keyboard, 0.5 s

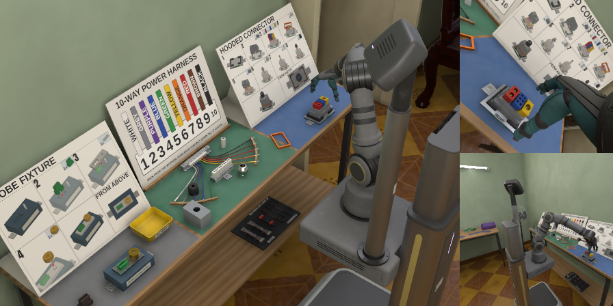R 301 1293 1861, 0 100 -1, -80 1 61, 81, tips 13 -9 103, 17 88 104, 3 89 105. Base. Camera 1372, -1 64 77, 100 2 0

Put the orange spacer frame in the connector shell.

> a65 s65 q23 x22 thumb 0 8 0 index 0 -8 0 middle 0 -8 0
